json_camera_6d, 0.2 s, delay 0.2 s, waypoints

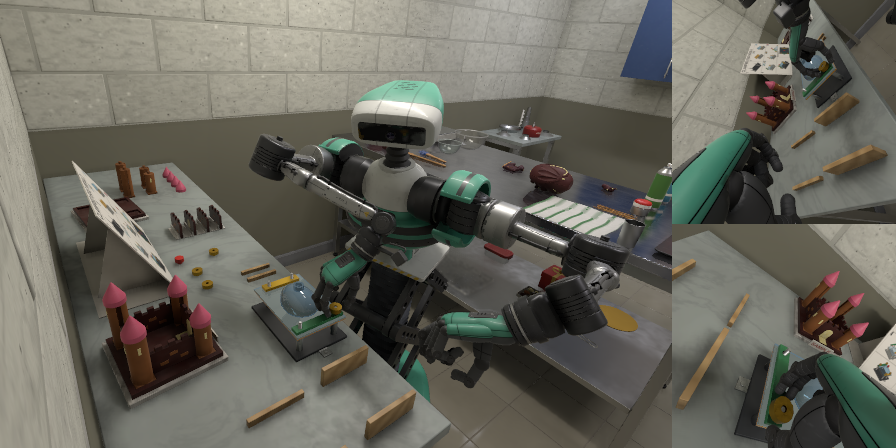R 2 192 893, -8 89 45, -91 12 -40, 36, tips 15 22 124, 24 73 126, 6 73 125, -10 40 63, -22 39 56. L 164 234 610, -41 89 19, 79 45 -41, 16, tips 17 -26 107, 17 -69 108, 6 -44 74, -10 -40 66, -21 -39 60. Base. Camera 658, 7 -89 -45
{"right": {"position": [0.002, 0.192, 0.893], "rotation": [0.409, 0.443, -0.798, -0.909, 0.119, -0.400], "gripper": 0.036, "thumb": [0.015, 0.022, 0.124], "index": [0.024, 0.073, 0.126], "middle": [0.006, 0.073, 0.125], "ring": [-0.010, 0.040, 0.063], "little": [-0.022, 0.039, 0.056]}, "left": {"position": [0.164, 0.234, 0.610], "rotation": [0.455, 0.018, 0.890, 0.791, 0.452, -0.413], "gripper": 0.016, "thumb": [0.017, -0.026, 0.107], "index": [0.017, -0.069, 0.108], "middle": [0.006, -0.044, 0.074], "ring": [-0.010, -0.040, 0.066], "little": [-0.021, -0.039, 0.060]}, "base": [0.000, 0.000, 0.000]}

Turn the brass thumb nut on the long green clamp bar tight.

{"right": {"position": [0.003, 0.192, 0.893], "rotation": [0.402, 0.443, -0.801, -0.912, 0.118, -0.393], "gripper": 0.008, "thumb": [0.015, 0.034, 0.125], "index": [0.024, 0.060, 0.126], "middle": [0.006, 0.060, 0.126], "ring": [-0.010, 0.041, 0.065], "little": [-0.021, 0.039, 0.059]}, "left": {"position": [0.164, 0.234, 0.611], "rotation": [0.459, 0.025, 0.888, 0.793, 0.440, -0.422], "gripper": 0.016, "thumb": [0.017, -0.025, 0.107], "index": [0.017, -0.069, 0.108], "middle": [0.006, -0.044, 0.073], "ring": [-0.010, -0.040, 0.066], "little": [-0.021, -0.039, 0.059]}, "base": [0.000, 0.000, 0.000]}
